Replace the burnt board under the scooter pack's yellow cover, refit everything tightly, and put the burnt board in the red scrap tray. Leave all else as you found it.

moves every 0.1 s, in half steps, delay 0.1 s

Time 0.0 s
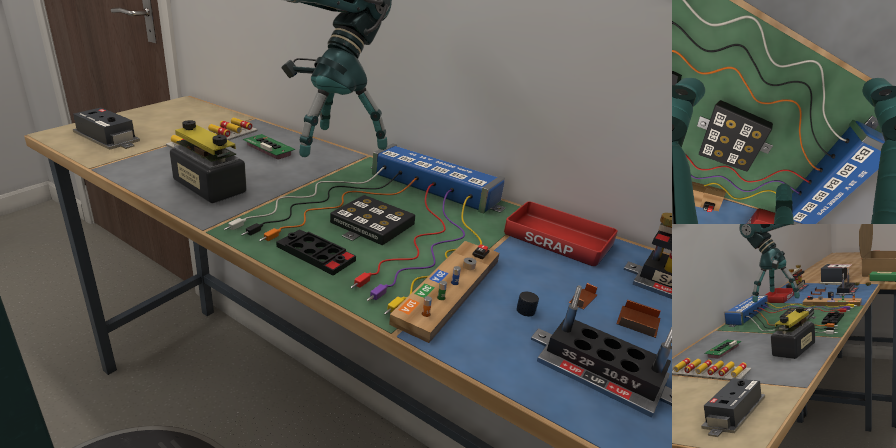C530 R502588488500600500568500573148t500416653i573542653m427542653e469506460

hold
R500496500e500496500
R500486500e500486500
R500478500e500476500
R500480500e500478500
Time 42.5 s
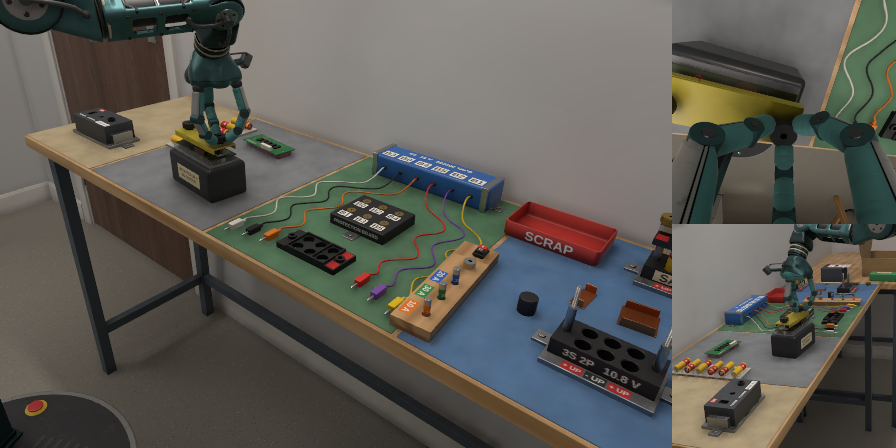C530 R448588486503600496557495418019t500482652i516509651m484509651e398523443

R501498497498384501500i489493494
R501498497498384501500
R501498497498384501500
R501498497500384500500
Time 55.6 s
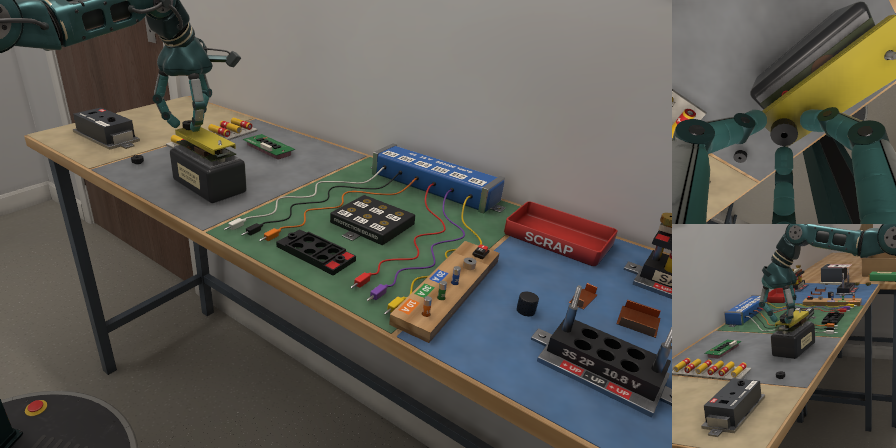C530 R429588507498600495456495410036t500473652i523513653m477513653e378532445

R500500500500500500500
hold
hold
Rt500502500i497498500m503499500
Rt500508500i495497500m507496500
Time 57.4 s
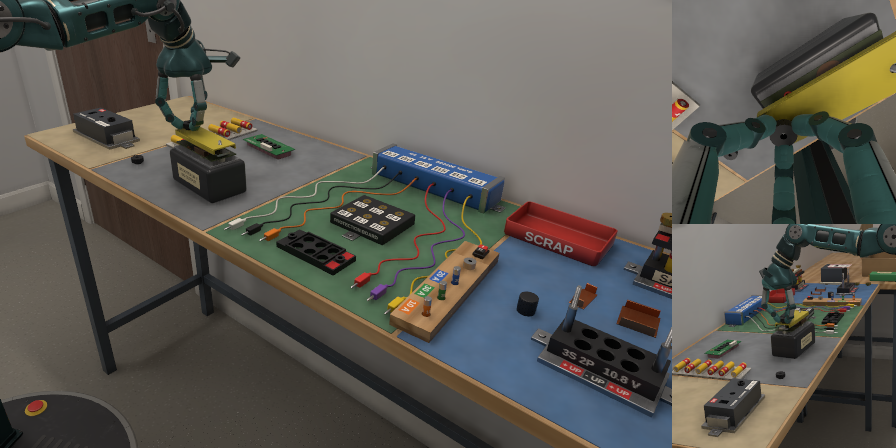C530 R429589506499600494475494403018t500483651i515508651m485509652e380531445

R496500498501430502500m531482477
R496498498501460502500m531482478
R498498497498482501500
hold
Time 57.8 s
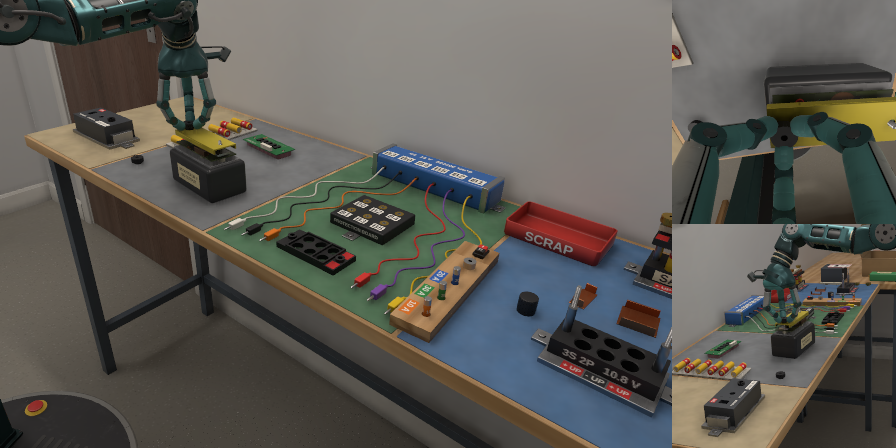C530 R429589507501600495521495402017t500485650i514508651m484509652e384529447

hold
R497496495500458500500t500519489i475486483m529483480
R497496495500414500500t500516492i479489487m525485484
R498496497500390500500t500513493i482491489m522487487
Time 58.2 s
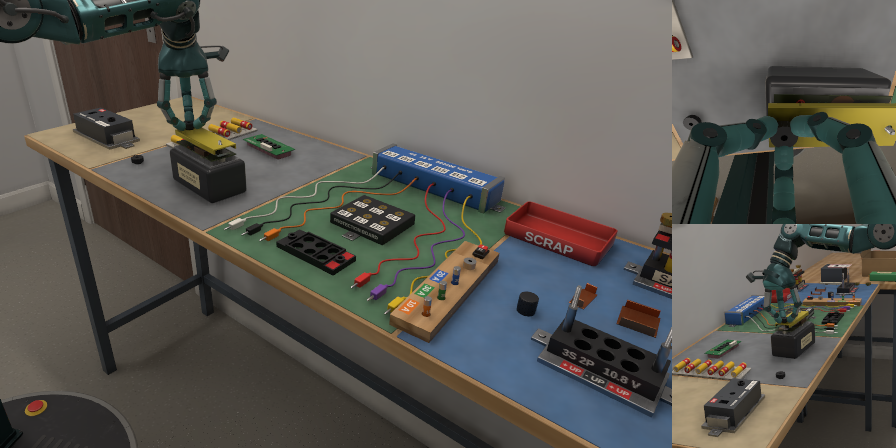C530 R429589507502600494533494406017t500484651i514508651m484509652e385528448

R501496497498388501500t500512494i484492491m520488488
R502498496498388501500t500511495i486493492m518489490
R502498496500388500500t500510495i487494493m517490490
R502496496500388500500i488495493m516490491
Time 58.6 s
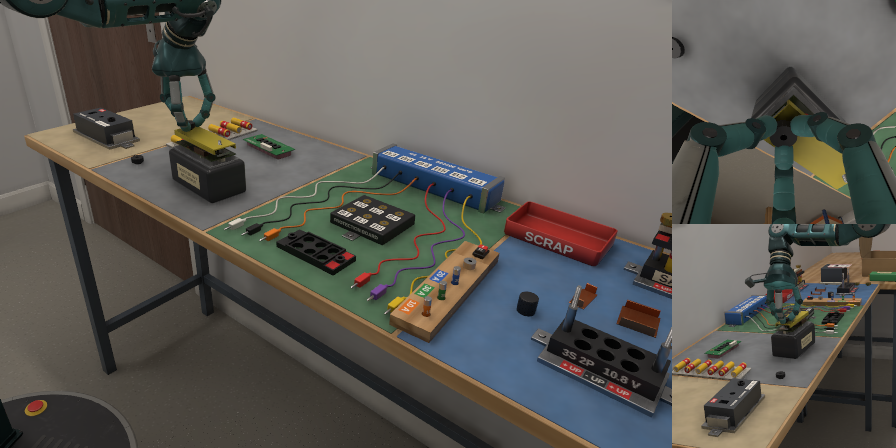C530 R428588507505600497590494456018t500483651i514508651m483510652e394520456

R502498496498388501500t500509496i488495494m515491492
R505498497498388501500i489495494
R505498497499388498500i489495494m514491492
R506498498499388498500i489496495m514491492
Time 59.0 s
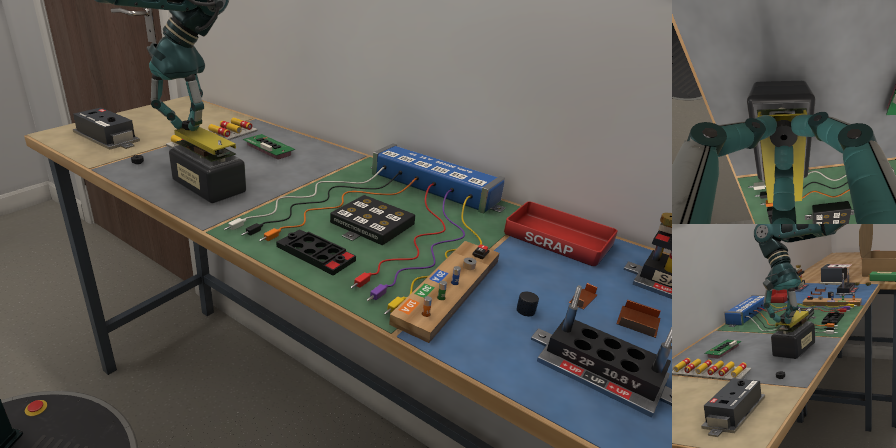C530 R428588507505600502595495532018t500483651i514508651m484509652e399509465

R506498498499388498500t500509496i489496495
R507498500499388498500i489496495m514491493
R507498500499388498500i489496495m514491493
R506498501499388498500i489496495m514491493
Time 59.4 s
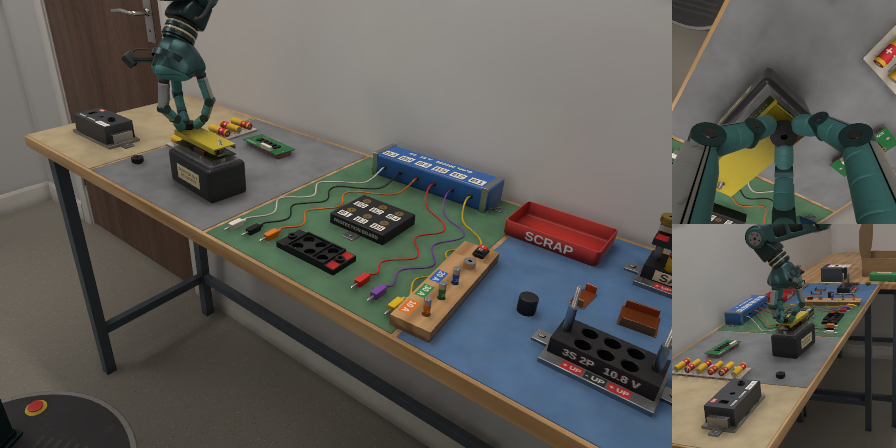C530 R428588506501600505544495590019t500483651i515509652m484509652e396506471

R507498503501388497500i489496495m514491493
R507498503501388497500t500508496i489496494m514491492
R505498504502386496500i489496495m514491492
R505498504502386496500i489496494m514491492
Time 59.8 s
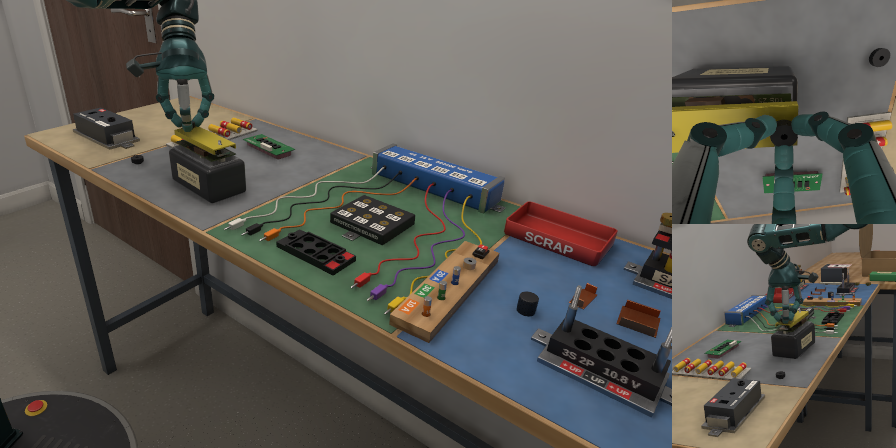C530 R428588506496600505468494595019t500483651i515509652m484509652e388516467

R505498504501388497500i489496495m513491493
R503498505501388497500i489496495
R503498505501388497500i489496495m513491493
R502498503502388499500i489496494m514491492
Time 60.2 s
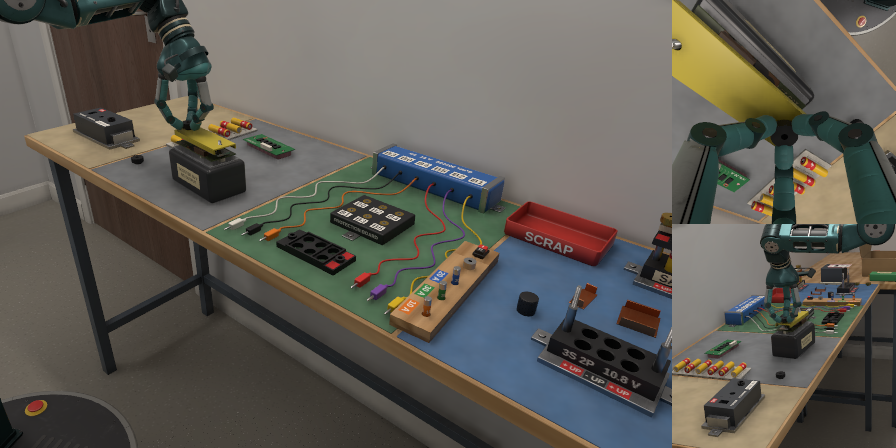C530 R428588506494600501410494544019t500483651i515509652m484509652e380525458

R501498504502390499500i489496495m513491493
R499498503502390499500i489496495
R499498503502396499500t500506497i491497496m510493494
R499498503502430499500t500502499i497499499m504498498
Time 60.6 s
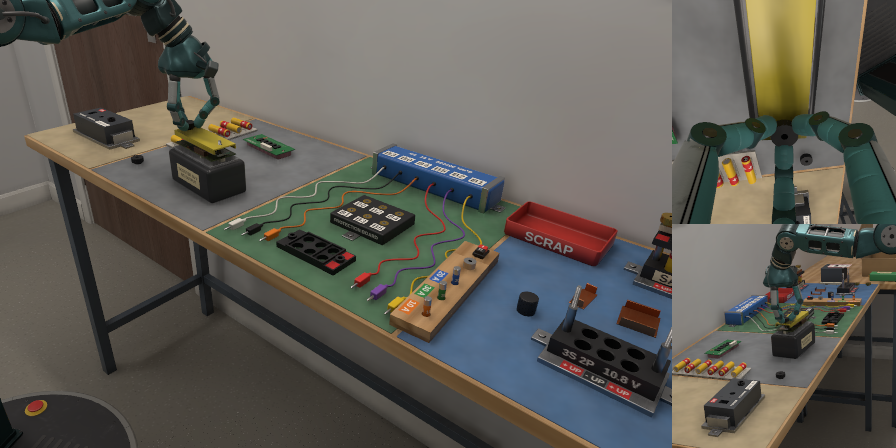C530 R429588506495600497406494467019t500483651i515509652m484509652e376531449

R499498503502474499500t500499500i501500500m499500500
R498498501501536502500t500498500i501501500
R499500498501586502500t500498500i501501500m499501500
R500500500500612500500t500498500i501501499m498501500
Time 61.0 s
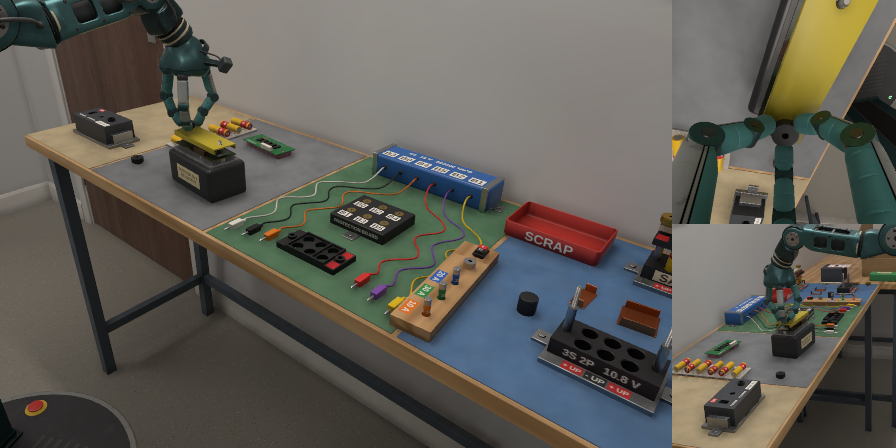C530 R429588506495600497415495448022t500482651i517510652m482510652e376532447

R502500499499620498500t500495500i504502499m496503500
R502500499497620499500t500494501
R499500498498618501500i504502501m497502500
R500500500500618500500t500497501
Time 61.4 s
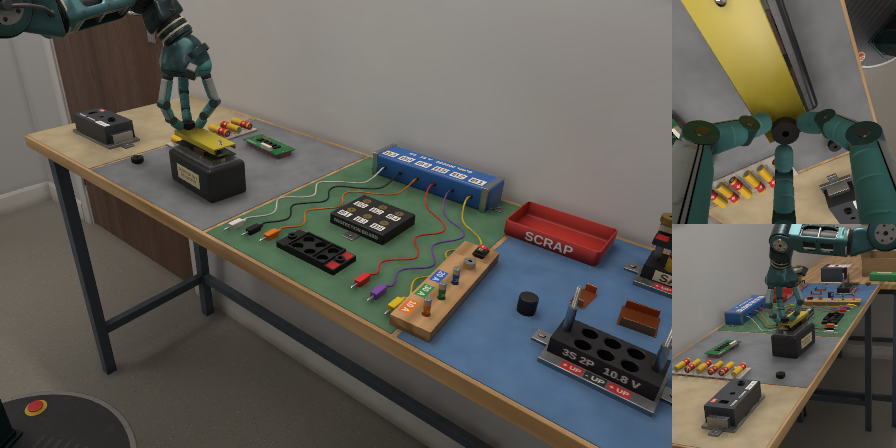C530 R429588506495600502404494526030t500477652i520512652m479512652e378527455

R502500499499618498500
R502498499497616499500
R500498500498616501500
R500498500500616500500
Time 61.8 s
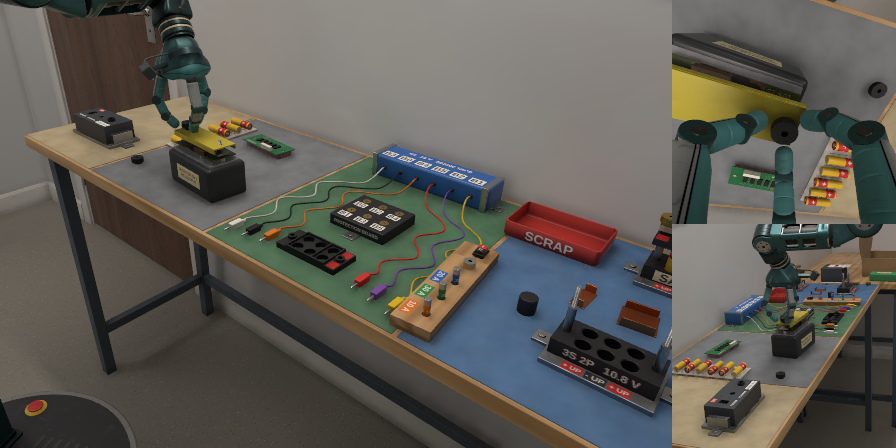C530 R429588506498600505454495589035t500474652i523513653m478513652e385518465

R502500499500618500500
R501500497500618500500
R501498497500618500500
R499498498500616500500
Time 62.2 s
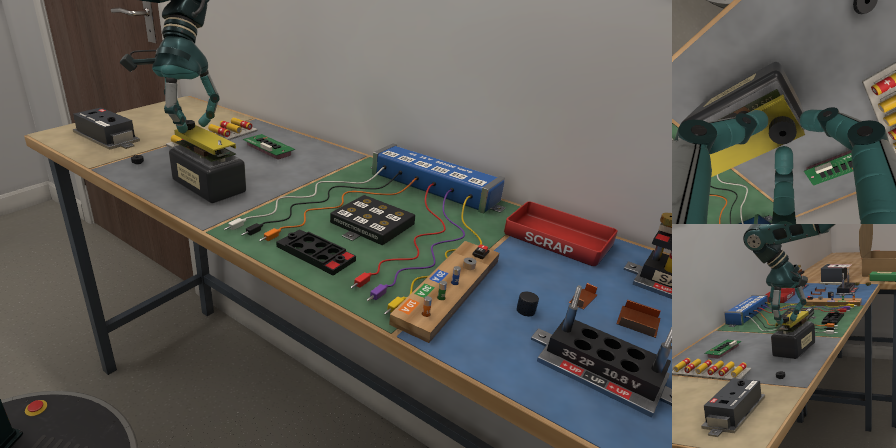C530 R429588507502600505534495594035t500474652i523513653m478513652e395507471

R500500500501616502500
R500500500501618502500
R502500499500618500500
R499500498500618500500
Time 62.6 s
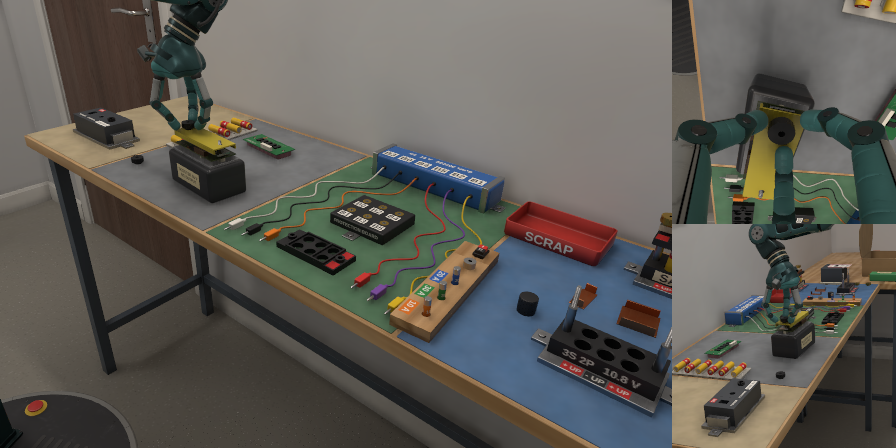C530 R429588507505600502592495538035t500474652i523513653m478513652e399508467

R499500498500616500500
R499500498501616502500
R500500500502618499500
R500502500502618499500
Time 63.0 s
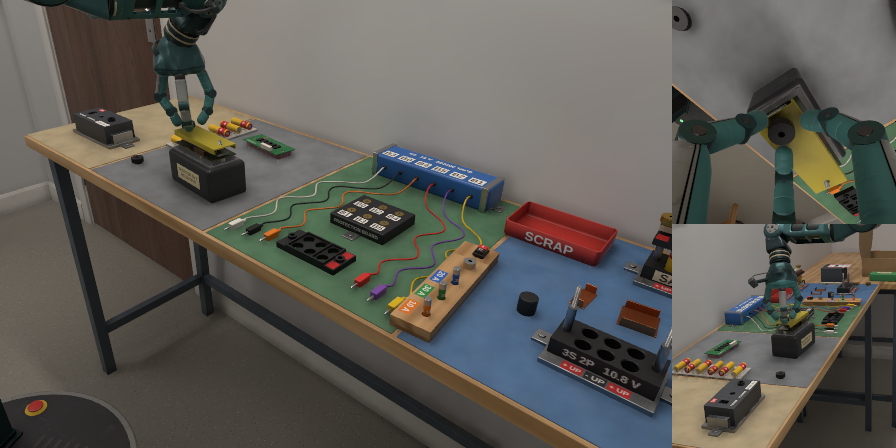C530 R429588506505600497591494458035t500474652i523513653m478513652e394519456

R497502499500610500500
R497500499501570502500
hold
R500500500500504500500
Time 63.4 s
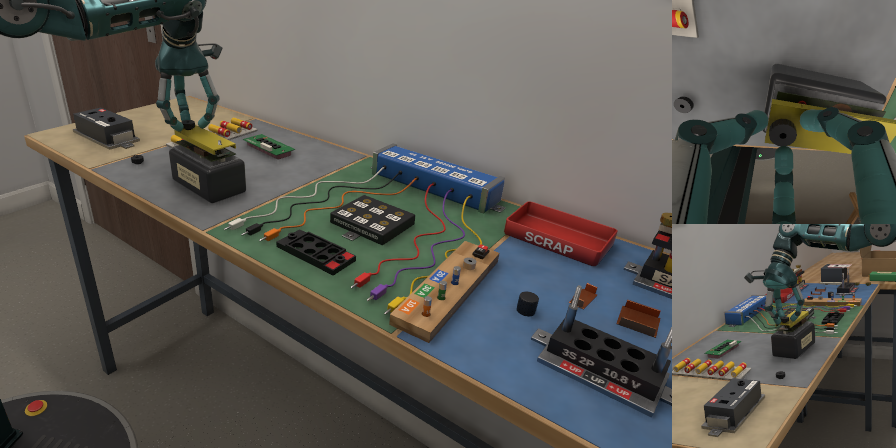C530 R428588506502600495541495409035t500474652i523513653m478513652e386527448

hold
hold
hold
R499500498501500497500t500503500i497498500m502499500
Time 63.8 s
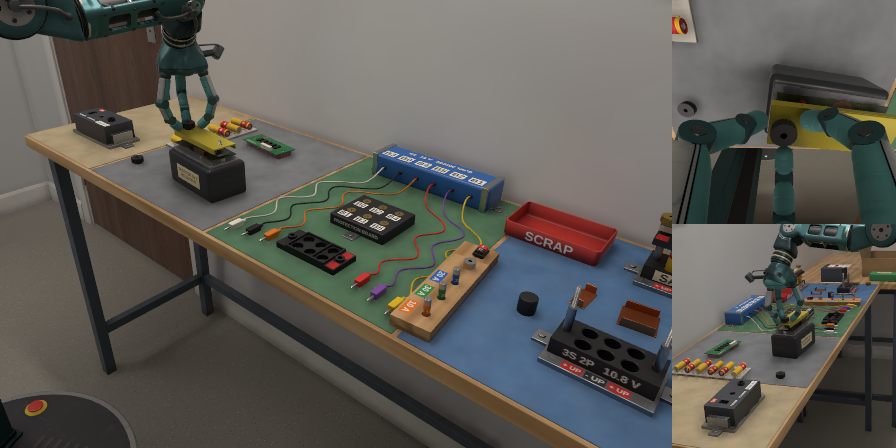C530 R429588507501600495539495408035t500474652i523513653m478513652e386527448

Rt500505500i495497500m504498500
Rt500505500
R500500500t500505500i495497500m504498500
Rt500505500i495497500m504498500
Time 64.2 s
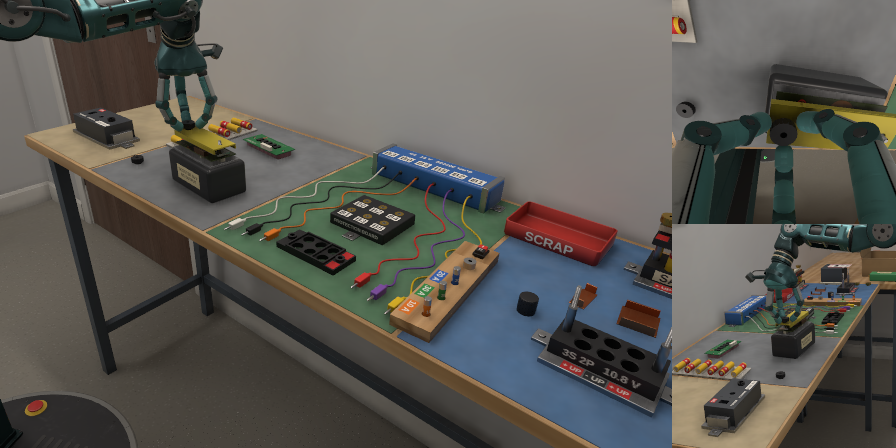C530 R428588506503600495539495408027t500478652i519511653m480511652e385528448

Rm504498500
Rt500502499i497498498m503498499
Rt500506497i492495495m508496496
Rt500510495i487492492m512493493
Rt500511495i486492492m513493493
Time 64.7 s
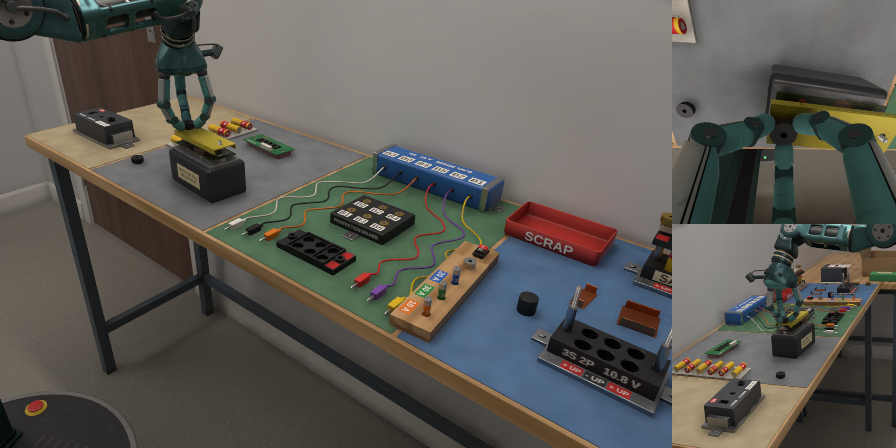C530 R428588506503600495539495408021t500482653i516509653m483510653e385528448

R500498500500492500500t500510495
R500498500500454500500t500508496i489494495m510494495
R499500498498412501500t500507497i492495496m507496496
R499498498498388501500
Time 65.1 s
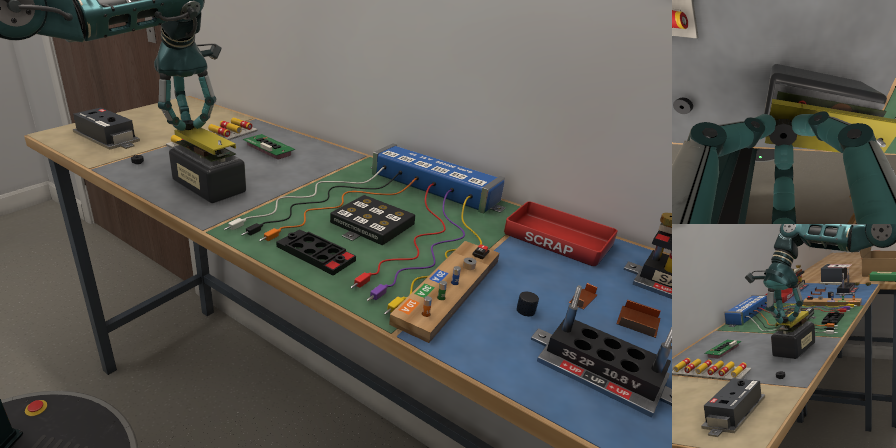C530 R428588506503600496550494414019t500482652i515509652m484509652e387527449

R499498498500384500500i491494495m508495496
R499498498500384500500t500509496i489493494m509494495
R501498497500384500500t500510496i488493494m511494495
R502498499498384501500t500510495i488492493m511493494
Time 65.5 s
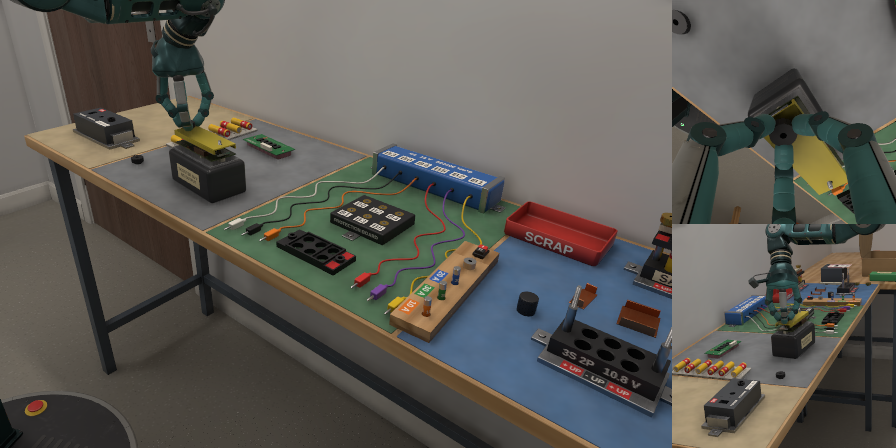C530 R428588506506600499597494476019t500482652i515509652m484509652e395518457

R502498499497384499500i488492493
R502498499499384498500i488492493
R502498499500382500500i488492493
R502498499500384500500
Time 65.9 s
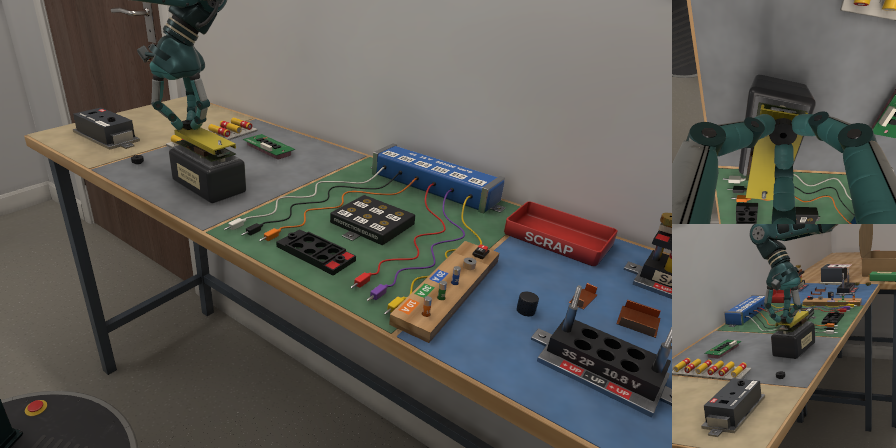C530 R428588506505600503584494554019t500482652i515509652m484509651e398508468

R502498499499384498500
R502498499499384498500
R502498499499382498500i488492494
R502498499499382498500i488492494
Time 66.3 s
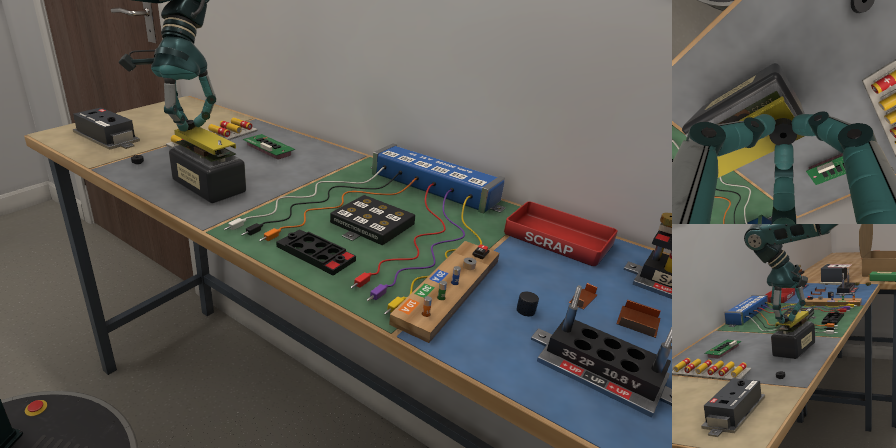C530 R428588506501600506517494598019t500482652i515509652m484509651e393510470

R503498501499384498500i488492493
R503498501499384498500i488491493
R503498501499384498500i488491493
R503498501499384498500i488491493
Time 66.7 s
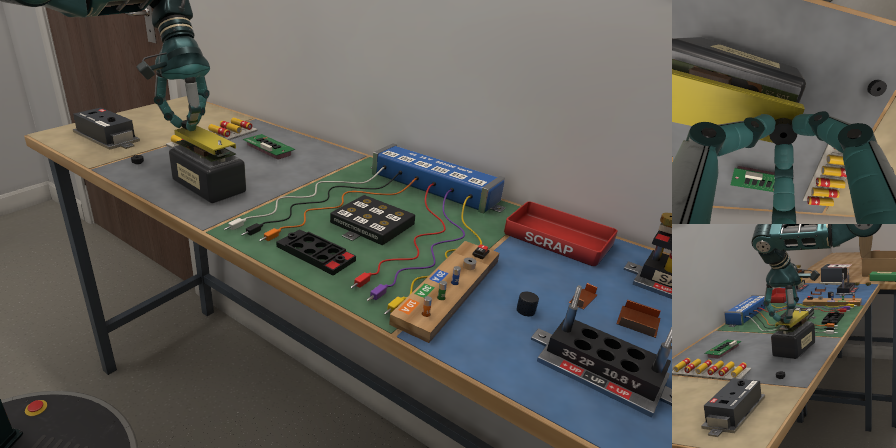C530 R428588506497600504448495585019t500482652i515509652m484509651e383520463

R503498501500384500500i488491493
R501498502502384499500i488491493
R501498502502382499500i488491493m510493494
R501498502500382500500i488491493m510493494
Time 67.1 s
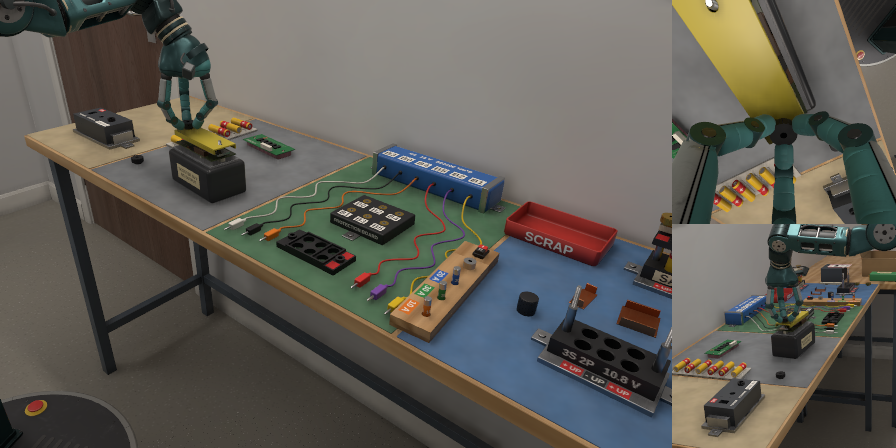C530 R428588506495600500402495520019t500482652i515509652m484509651e377529453

R501498502500390500500t500508497i491493495m508495496
R501498502502426499500t500503499i497498499m503498499
R501498502503474501500t500499500i501500500m499500500
R500500500501536502500t500498500
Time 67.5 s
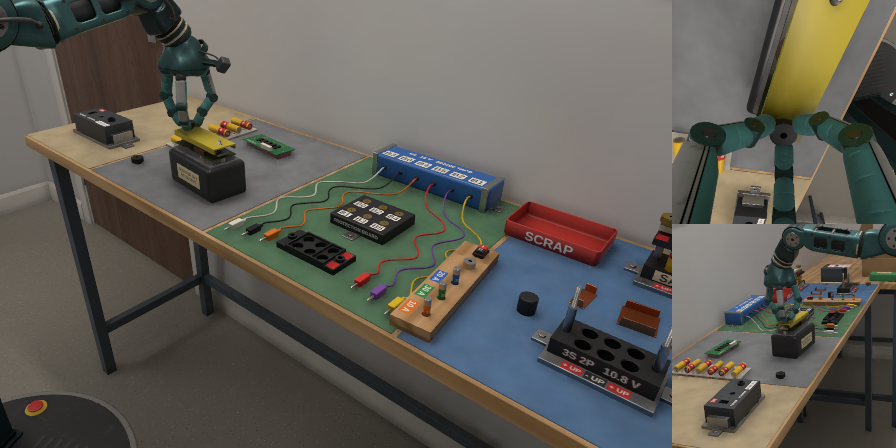C530 R428588506497600496419495442020t500482652i516509652m484509652e375532446

R500500500501586502500t500498499i501501499m499501499
R500502500500612500500t500497500i502501500m499501500
R500502500498618501500t500495500i506503500m496502500
R499500498498620501500i506504500
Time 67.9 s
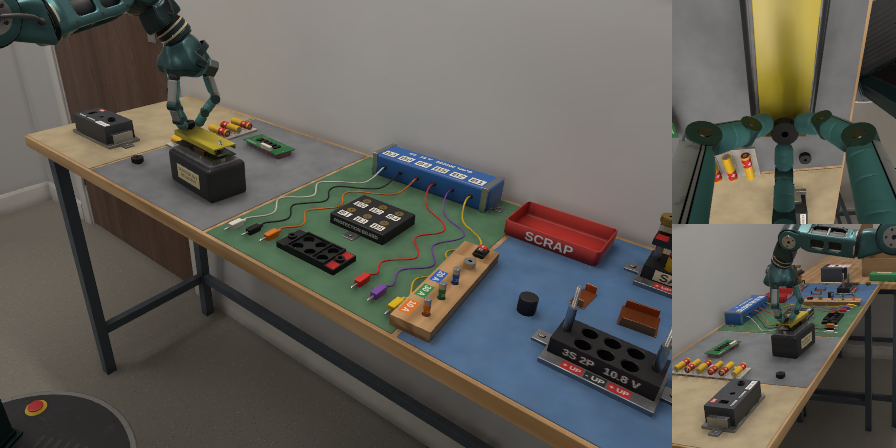C530 R428588506495600500401495484024t500479652i518510652m482510652e376531450

R499500498500618500500t500496501i504502500m496502501
R501500497499618498500
R500500500498618501500
R500500500498618501500
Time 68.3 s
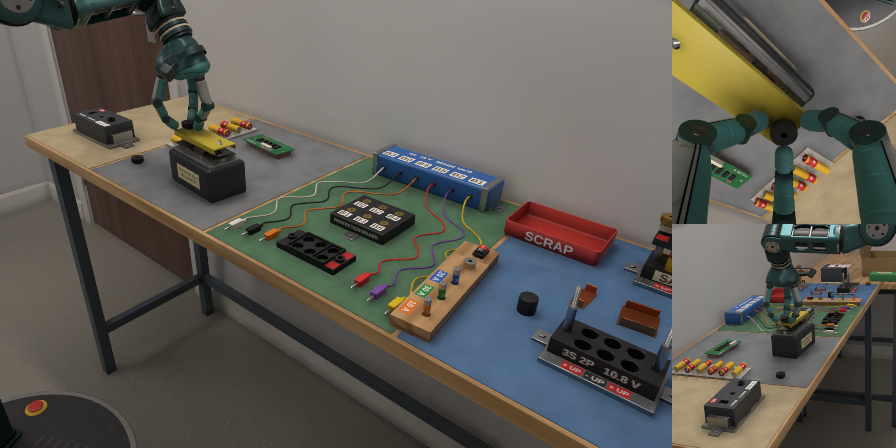C530 R428588506496600504422495562035t500474653i523513652m478513652e381524460

R500500500500616500500
R502498499500616500500
R502498499500618500500
R502498499500618500500
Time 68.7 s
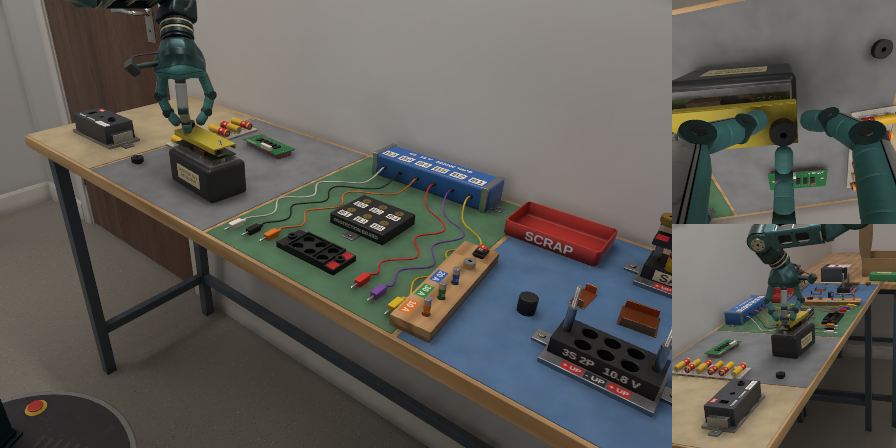C530 R428588506500600506493495600035t500474653i523513652m478513653e390513469

R499500498500616500500
R500500500501618502500
R500500500501618502500
R502500499501616502500
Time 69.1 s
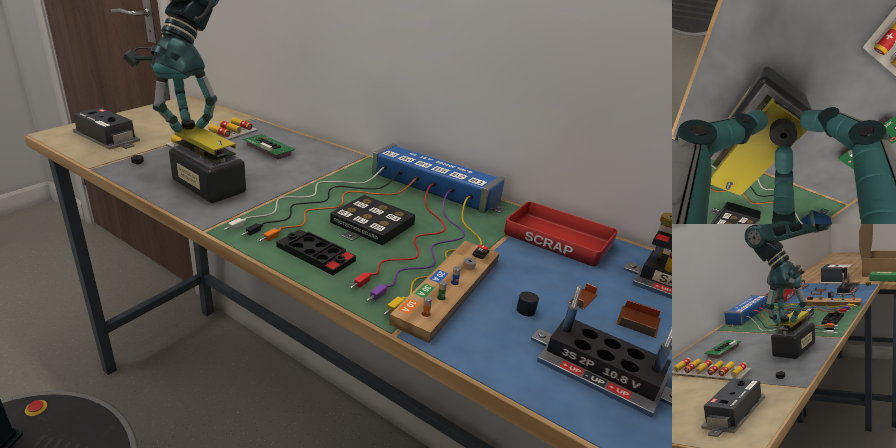C530 R428588506504600504569494572035t500474653i523513652m478513653e398506470

R501500497500616500500
R499500498502618499500
R497500499502618499500
R499500498503618501500
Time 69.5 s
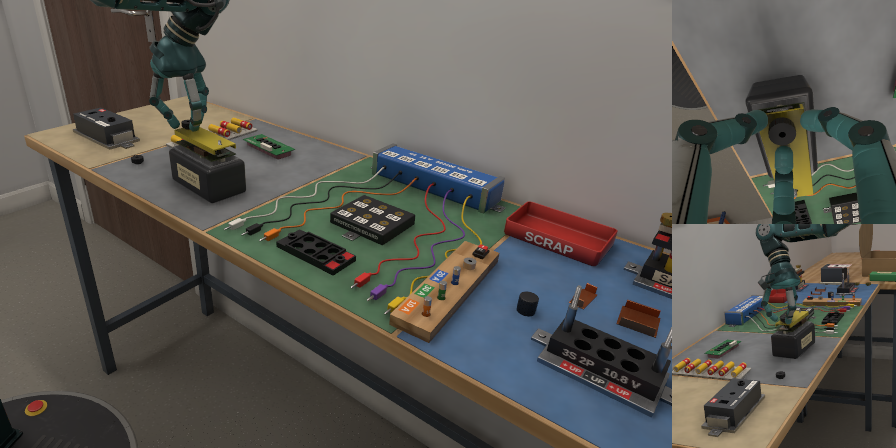C530 R429588506506600500599494509035t500474653i523513652m478513653e397514461

R500500500501616502500
R500500500501616502500
R500500500500610500500
R499500498502572499500
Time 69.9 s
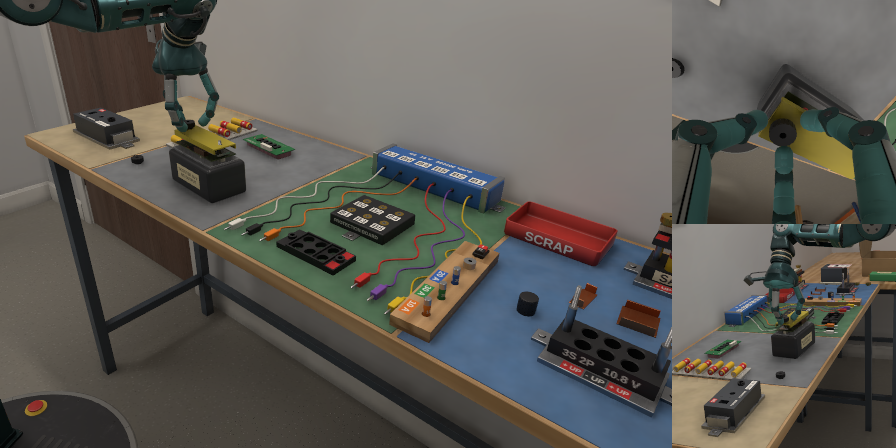C530 R429588506504600496566494425035t500474653i523513652m478513653e390524451

hold
R500500500500504500500
R500502500
hold
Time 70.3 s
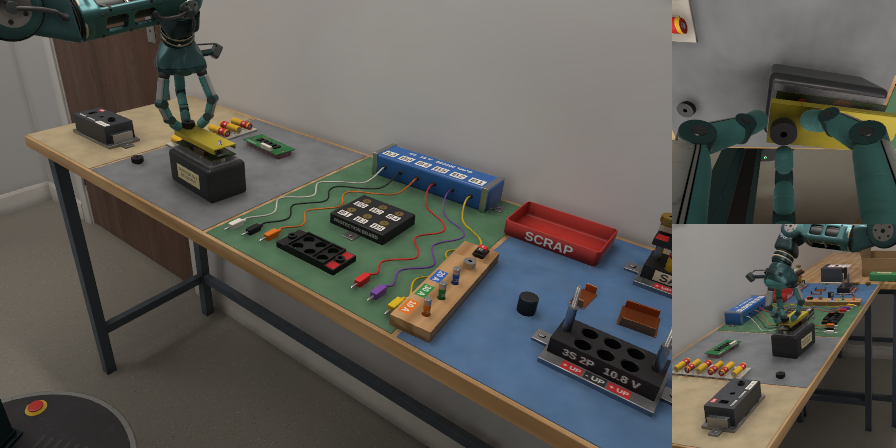C530 R428588506502600495539495408035t500474653i523513652m478513653e386528448

hold
hold
Rt500506500i495497500m505497500
Ri491495500
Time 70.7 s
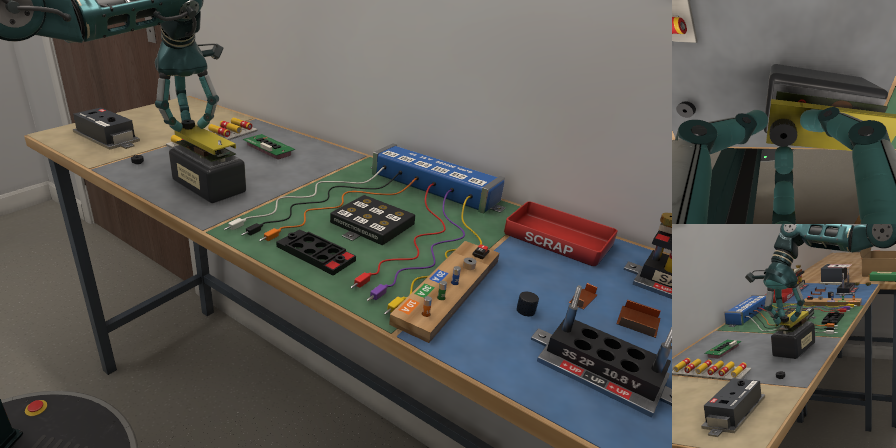C530 R428588506502600495539495408035t500474653i523513652m478513653e386528448

Rt500506500i496498500m505497500
Rt500506500i495497500m505497500
Rt500504498i497498498m504497498
Rt500506497i493496496m508495496
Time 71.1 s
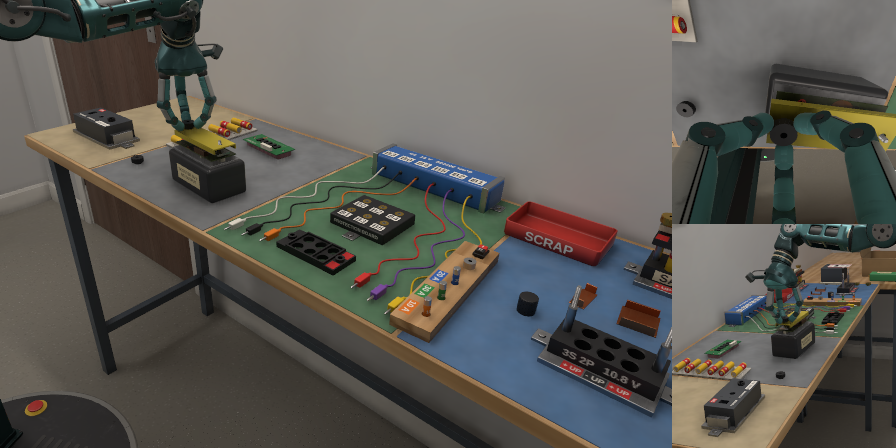C530 R428588506502600495539495408022t500481653i517510653m483510653e386528448

Rt500508496i491495495m510494494
hold
R500498500500476500500t500507497
R500498500500432500500
R500498500500396500500m509495496
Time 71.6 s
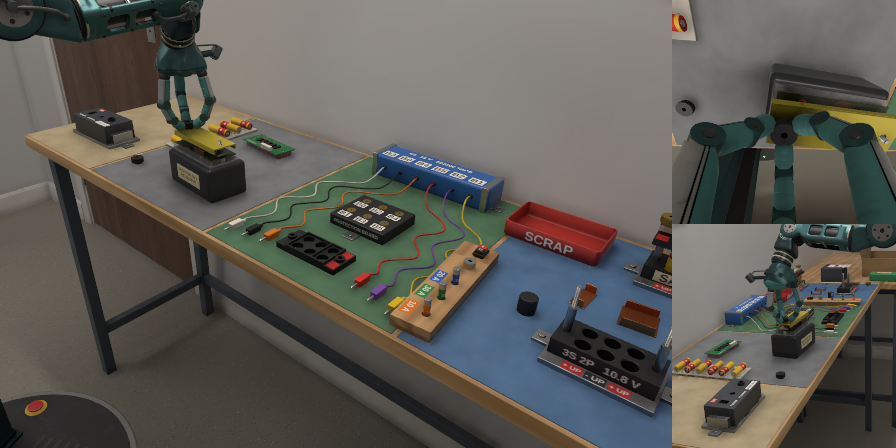C530 R428588506503600495544495410020t500482652i516509652m484509652e386527448

R500498500500384500500i491495496
R500498500500384500500t500509496i490494495m511494495
R500498500500384500500i489493494m512493493
R500498500498384501500t500510495i488493494m513492493
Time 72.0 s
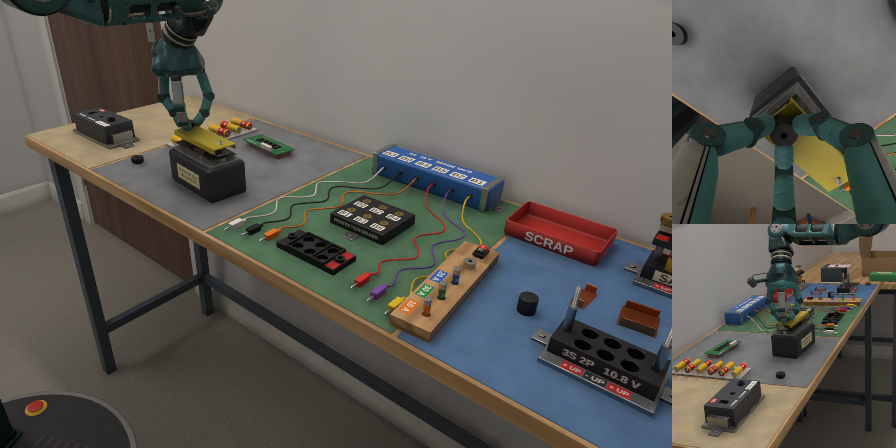C530 R428588506506600499594494466020t500482652i515509652m484509652e394519456

R500498500498382501500
R500498500499382498500
R500498500500384500500
R500498500500384500500
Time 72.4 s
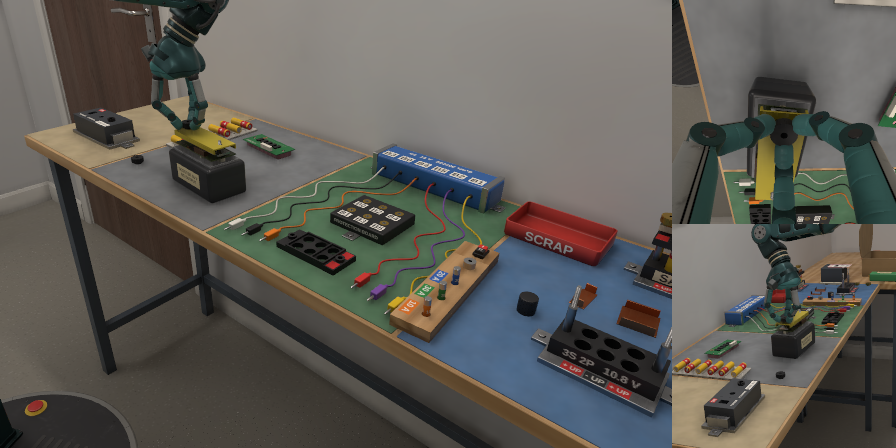C530 R428588506505600503589494546019t500482652i515509652m484509652e398509467

R500496500500384500500
R500498500499382498500
R500498500499384498500
R500498500499384498500
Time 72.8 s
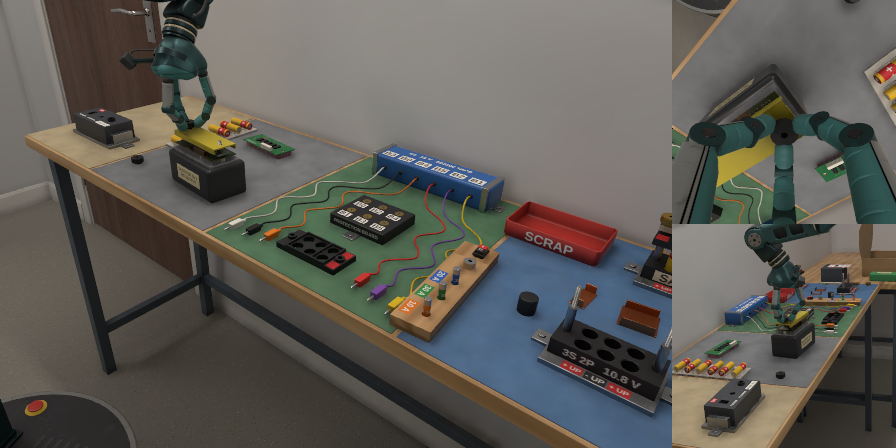C530 R428588506502600505537494593019t500482652i515509652m484509652e394509470

R500498500499384498500
R500498500499382498500
R500498500499382498500
R500498500500384500500
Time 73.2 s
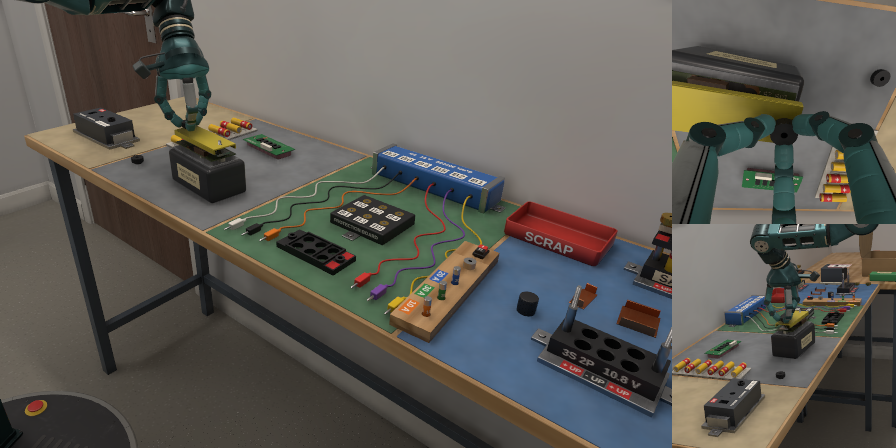C530 R428588506497600505448495585019t500482652i515509652m484509652e384519464

R500498500500384500500
R500498500500384500500
R500498500500384500500
R500498500502384499500
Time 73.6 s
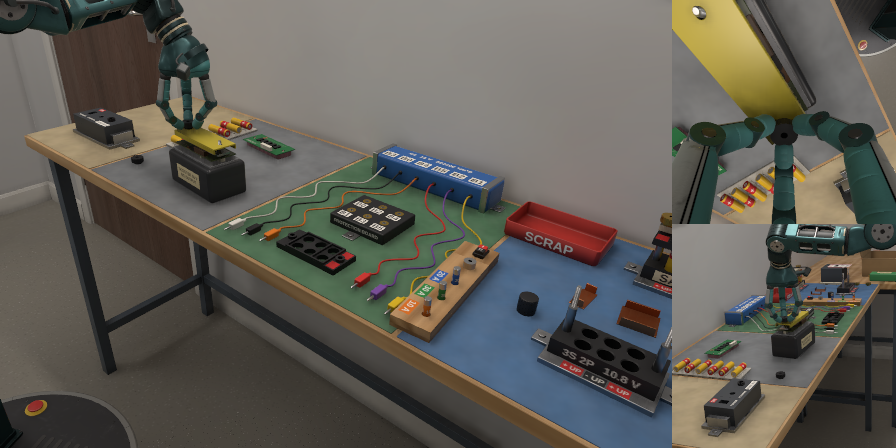C530 R428588506495600501402495519019t500482652i515509652m484509652e378528454

R499498498502382499500
R500498500501406497500t500505498i494496497m506496497
R500498500501448497500t500501500i500500501m501500500
R502498499500506500500t500499500i501500500m499500500
